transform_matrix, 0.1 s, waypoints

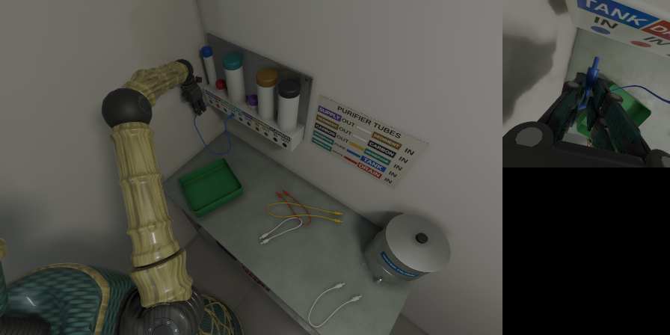R 973 -188 339, 6 -7 -100, -70 -72 0, 13. Base. Camera 18 -454 1174, 57 3 -82, -5 -100 -7
matrix: 0.714 -0.697 0.060 0.973 -0.694 -0.717 -0.065 -0.188 0.089 0.005 -0.996 0.339; gripper: 0.013
base: 0.000 0.000 0.000

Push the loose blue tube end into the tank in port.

matrix: 0.723 -0.688 0.063 0.972 -0.686 -0.725 -0.063 -0.188 0.089 0.002 -0.996 0.341; gripper: 0.000
